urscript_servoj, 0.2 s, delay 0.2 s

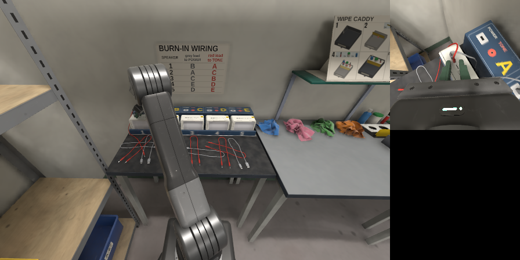R joints -31 48 55 29 47 -50, 676 400 133, 25 57 -79, 92 -39 1, 19. Torso joints 368. Base. Head 3 38. Camera -81 6 623, 79 4 -62, 5 -100 0
servoj([-0.5462, 0.8414, 0.9631, 0.5003, 0.8263, -0.8734])
rq_move(210)
set_torso([0.368])
set_base([0.000, 0.000, 0.0000])
set_head([0.0522, 0.6623])

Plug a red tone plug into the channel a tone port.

servoj([-0.5722, 0.7383, 1.0046, 0.3099, 0.9360, -0.6338])
set_base([0.000, 0.000, 0.0007])
